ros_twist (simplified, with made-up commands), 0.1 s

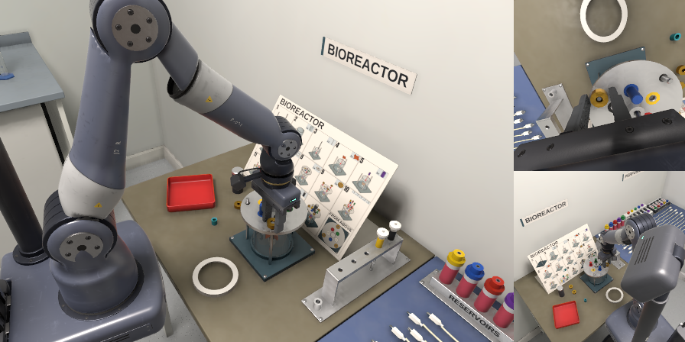R 438 -17 160, -1 0 -100, -19 98 0, 33. Base. Camera 132 -557 772, 35 72 -60, 91 -42 2

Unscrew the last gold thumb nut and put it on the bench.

twist: {linear: {x: -0.002, y: 0.002, z: -0.007}, angular: {x: 0.00, y: 0.00, z: 0.00}}
gripper: {position: 0.000}
cmd_vel: {linear: {x: 0.000, y: 0.000}, angular: {z: 0.00}}
